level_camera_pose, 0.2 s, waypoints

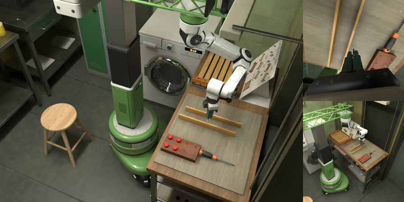R 321 1302 1095, 0 100 -1, 9 -1 -100, 7. Base. Camera 2311, -1 73 68, 100 1 0
R580825524500600499509499400007 B500500500

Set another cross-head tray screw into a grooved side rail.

R588825536501600500559500419000
